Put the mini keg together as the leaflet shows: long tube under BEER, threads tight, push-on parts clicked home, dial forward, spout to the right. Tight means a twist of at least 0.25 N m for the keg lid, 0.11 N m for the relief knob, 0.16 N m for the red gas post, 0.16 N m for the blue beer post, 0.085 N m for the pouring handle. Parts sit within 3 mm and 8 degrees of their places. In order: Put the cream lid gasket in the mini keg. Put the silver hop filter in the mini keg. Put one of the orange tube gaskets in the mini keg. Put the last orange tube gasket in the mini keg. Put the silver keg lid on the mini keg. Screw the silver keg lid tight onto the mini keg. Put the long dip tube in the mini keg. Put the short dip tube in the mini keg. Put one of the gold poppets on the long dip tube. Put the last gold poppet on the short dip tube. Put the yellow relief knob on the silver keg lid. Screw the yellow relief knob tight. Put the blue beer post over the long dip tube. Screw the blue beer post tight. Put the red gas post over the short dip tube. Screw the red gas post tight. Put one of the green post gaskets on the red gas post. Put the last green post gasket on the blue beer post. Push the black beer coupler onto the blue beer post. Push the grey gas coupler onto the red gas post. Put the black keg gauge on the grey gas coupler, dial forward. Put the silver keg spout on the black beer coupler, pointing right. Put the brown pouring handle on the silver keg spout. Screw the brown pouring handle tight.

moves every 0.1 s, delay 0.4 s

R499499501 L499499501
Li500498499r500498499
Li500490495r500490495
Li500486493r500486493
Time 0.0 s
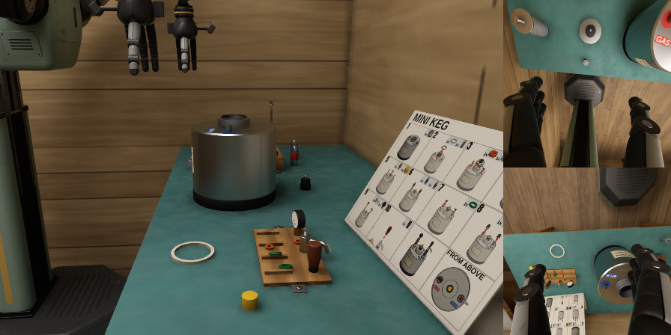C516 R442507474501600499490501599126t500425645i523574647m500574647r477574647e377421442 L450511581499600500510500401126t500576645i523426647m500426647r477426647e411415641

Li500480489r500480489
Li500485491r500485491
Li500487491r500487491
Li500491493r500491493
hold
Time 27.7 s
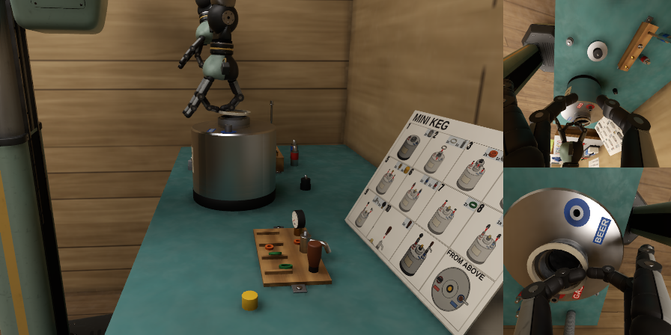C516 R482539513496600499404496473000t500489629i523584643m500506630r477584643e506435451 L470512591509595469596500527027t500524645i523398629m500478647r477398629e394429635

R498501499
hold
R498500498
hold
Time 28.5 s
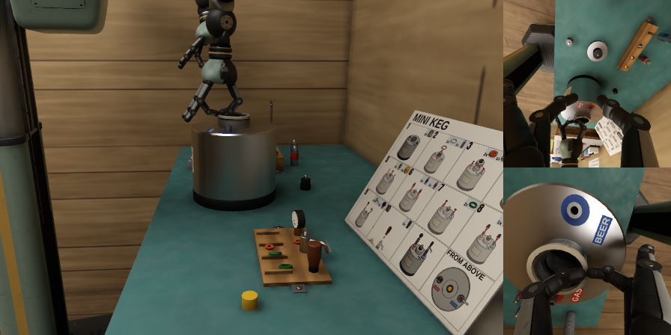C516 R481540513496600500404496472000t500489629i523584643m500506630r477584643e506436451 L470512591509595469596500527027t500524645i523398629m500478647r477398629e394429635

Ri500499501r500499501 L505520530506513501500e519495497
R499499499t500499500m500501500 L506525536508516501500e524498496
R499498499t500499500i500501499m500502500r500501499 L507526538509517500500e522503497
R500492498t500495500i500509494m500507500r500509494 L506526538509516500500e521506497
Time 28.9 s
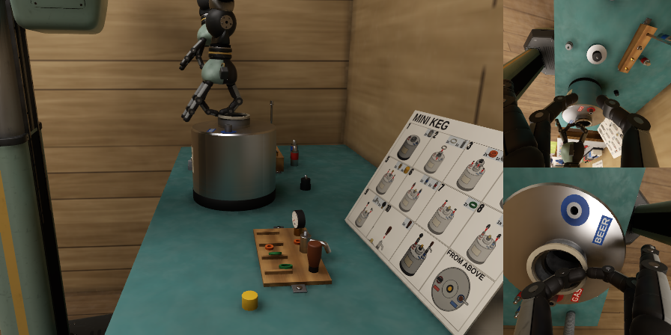C516 R481540513496600500404496472001t500488629i523584643m500507630r477584643e506436451 L471515596506596472598500520027t500524645i523398629m500478647r477398629e397429635

R501485495t500499500i500514490m500503500r500514490 L506526539509516499500e519507497
R507483483502500500500t500496500i500514490m500505500r500514490 L506526538509517499500e516511498
R514484469504500501500t500494500i500509493m500506500r500509493 L506526538509517498500e515515498
R520483459506499501500t500491500i500506495m500509500r500506495 L506525536508516498500e513513498
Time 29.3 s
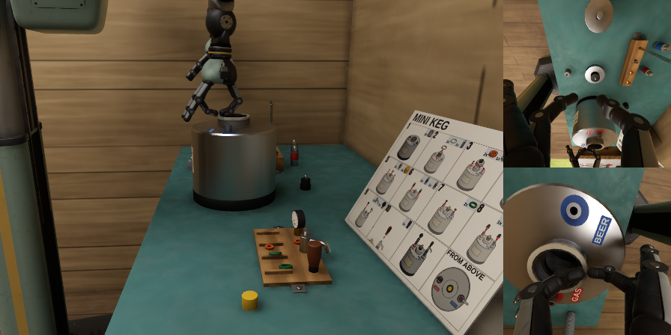C516 R482538513496600500404496472007t500486629i523589640m500511630r477589640e506435451 L474529616499599484600500492027t500524645i523398629m500478647r477398629e406429633

R522484454506499501500t500494500 L505523532508514498500e511514498
R522484453506499501500i500503498r500503498e489491434 L503520523506510498500e507514499
R523484453506499501500e483492434 L502518514503506498500
R522484455506499501500 L500515506502503498500
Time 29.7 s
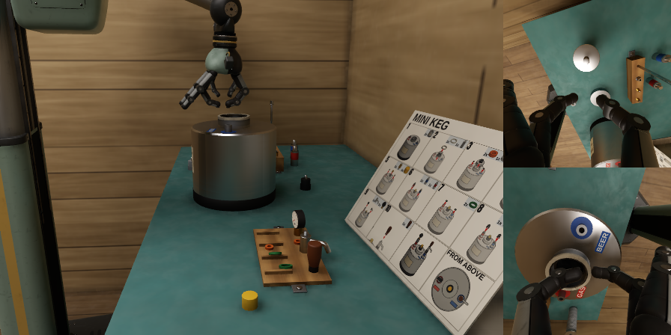C516 R489531499495600506404497471020t500480629i523600631m500518630r477601631e507430432 L477541633498600495594500467027t500524645i523398629m500478647r477398629e412434633

R522484454505499501500i500501499 L499513502
R523484453505499501500 L499506499
R523485453505499501500 L500501498
R523485454506499501500i500502498r500502498e469502459
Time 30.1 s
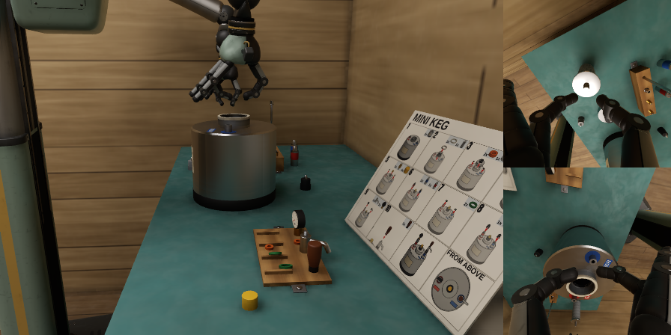C516 R498525481494599514405498470025t500478629i523601630m500520631r477601630e499427402 L478548639500600500591500459027t500524645i523398629m500478647r477398629e414439632

R523484454506499501500
R522485457505499501500
R520487460504499501500
R514490470503499501500 L499499500
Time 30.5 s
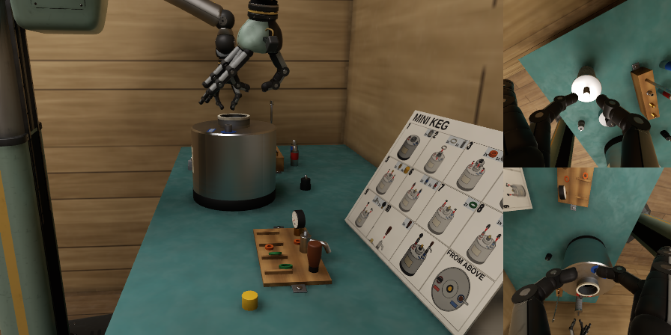C516 R508518461492597523405499468025t500478629i523601631m500521631r477601630e485428379 L478550639500600500591500459027t500524645i523398629m500478647r477398629e414440632

R508494482502500501500
R504497492501500500500
hold
R499499500
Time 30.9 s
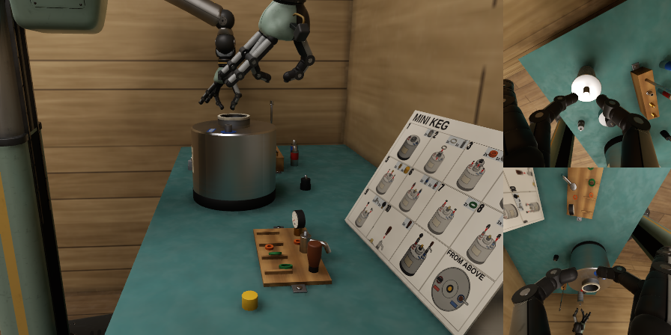C516 R516512444490595530406500467025t500478629i523601631m500521631r477601631e475431369 L478550639500600500591500459027t500524645i523398629m500478647r477398629e414440632

hold
L499500499
L497503496
L494507493
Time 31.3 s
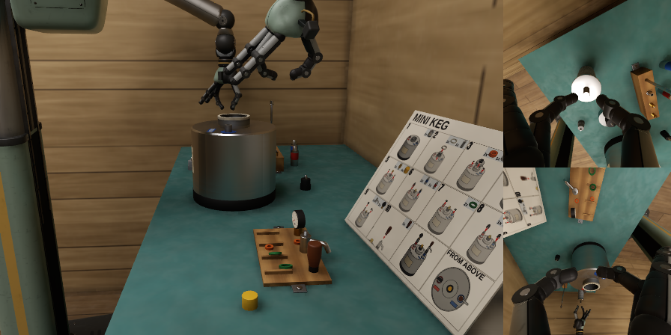C516 R518512442489595531406500467025t500478629i523601631m500521631r477601631e474431368 L478550639500600500591500459027t500524645i523398629m500478647r477398629e414440632

L495514494
L497520497
L498518499
L499513500
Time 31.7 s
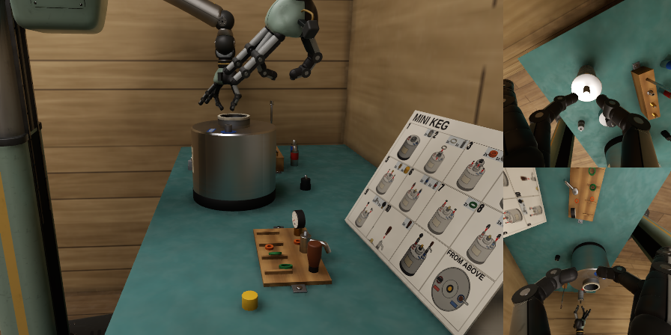C516 R518512442489595530406500467025t500478629i523601631m500521631r477601631e474431368 L477552638500600500591500459027t500524645i523398629m500478647r477398629e413441632

hold
L499501499
L499499499
hold
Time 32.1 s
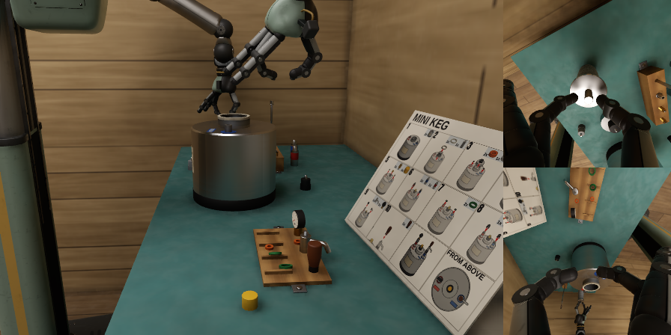C516 R518512442489595530406500467025t500478629i523601631m500521631r477601631e474431368 L477560637500600500591500459027t500524645i523398629m500478647r477398629e415444632

hold
L500499500t500499500m500502500
Lt500495500m500505500
hold
Lm500505500
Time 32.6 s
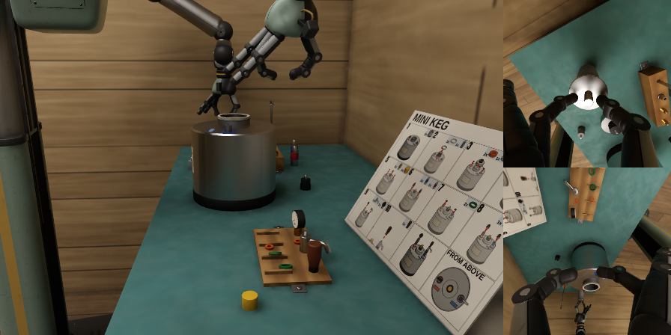C516 R518512442489595530406500467025t500478629i523601631m500521631r477601631e474431368 L477560637500600500591500459027t500524645i523398629m500478647r477398629e415444632

Lt500496500m500505500
Lt500496500m500505500
Lt500496500m500505500
Lt500496500m500505500
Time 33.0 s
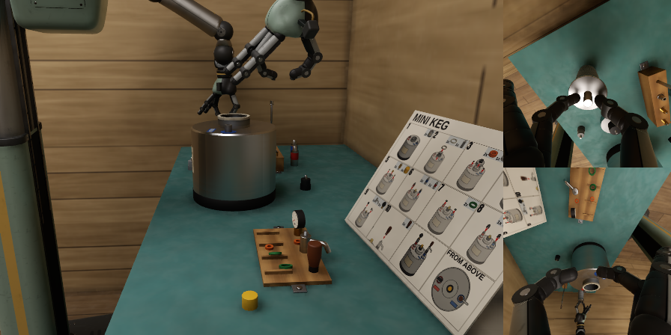C516 R518512442489595530406500467025t500478629i523601631m500521631r477601631e474431368 L477560637500600500591500459019t500519645i523398629m500483647r477398629e416444632

Lt500500501m500501500
Lt500495498i500502502m500509496r500502502
L499498500t500489495i500506505m500518491r500506505
L500496500t500484492m500524487
L500491499t500485493i500506505m500522488r500506505
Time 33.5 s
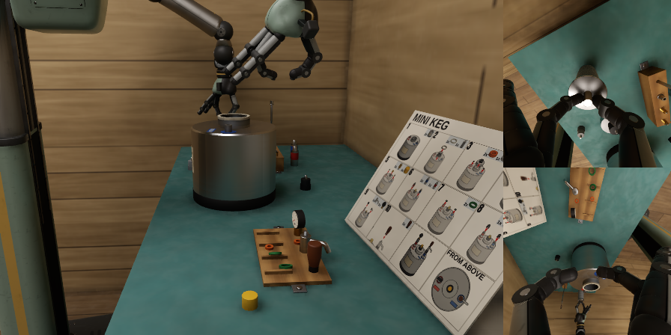C516 R518512442489595530406500467025t500478629i523601631m500521631r477601631e474431368 L477560637500600500591500459010t500516645i523398630m500488647r477398630e416444632

L499487499t500485494i500506505m500523489r500506505
L499486499i500507505r500507505
L499487499i500507505r500507505
L499491500i500507504r500507504
Li500507504r500507504
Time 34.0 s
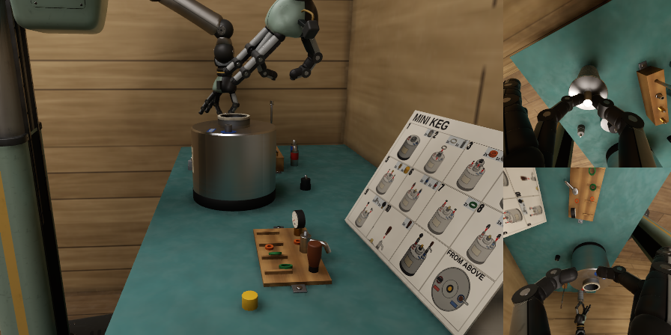C516 R518512442489595530406500467025t500478629i523601631m500521631r477601631e474431368 L477557637500600500591500459008t500515644i523404635m500489646r477404635e415443632

hold
Li500506503m500523488r500506503
L499498499
L499495499i500505502r500505502
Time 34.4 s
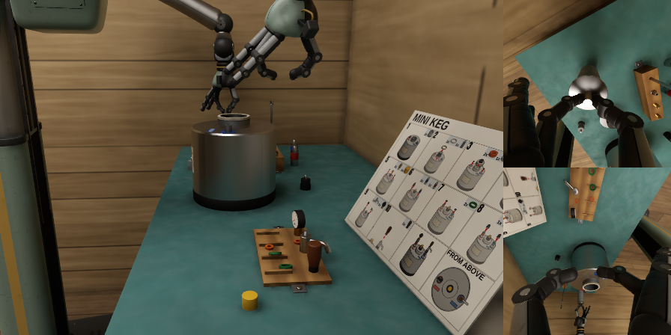C516 R518512442489595530406500467025t500478629i523601631m500521631r477601631e474431368 L477554637500600500591500459008t500515644i523413641m500489646r477413641e413442632

L499491498i500505502r500504502
L500486493
L500482486500501500500
L500478478
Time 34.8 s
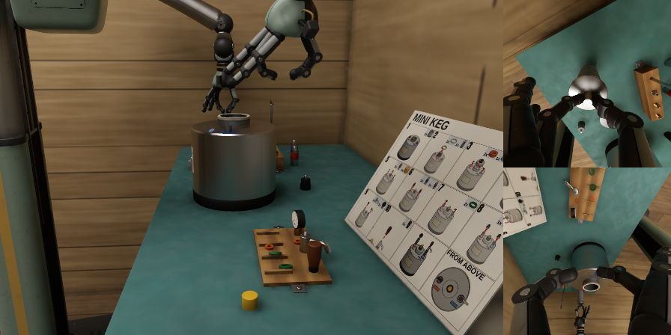C516 R518512442489595530406500467025t500478629i523601631m500521631r477601631e474431368 L477553637500600500591500459008t500515644i523419644m500489646r477419644e413442632

L501474472499501499500
L502470466499502498500e497486500
L502467462
L502465459499502499500
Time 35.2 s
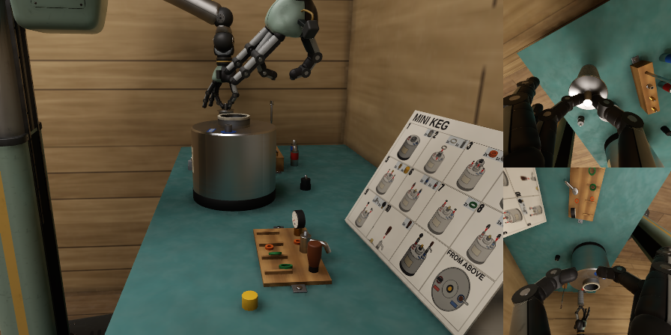C516 R518512442489595530406500467025t500478629i523601631m500521631r477601631e474431368 L477546631500600500591500458008t500515644i523422645m500489646r477422645e412439633

L502465458499502499500
L502467457499502499500
L502469455499502499500
L502471453499502499500e519480490
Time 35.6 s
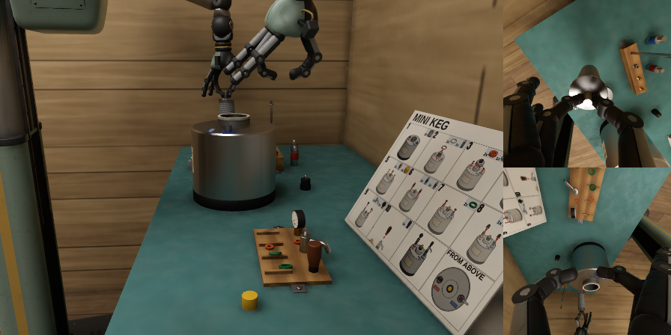C516 R518512442489595530406500467025t500478629i523601631m500521631r477601631e474431368 L479530613503600499589497455008t500515644i523423645m500489646r477422645e410433633

L502473453499502499500e520474488
L503475452498502499500e522478486
L503477451498502499500e524479484
L502480450499502499500e526475480
